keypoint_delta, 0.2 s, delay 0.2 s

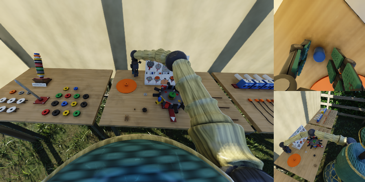R -20 658 862, 0 100 0, 37 0 -93, 48. Base. Head -4 48. Camera 1493, 0 74 67, 100 0 0

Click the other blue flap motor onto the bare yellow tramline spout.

R500505500512501468487501531 B500500500
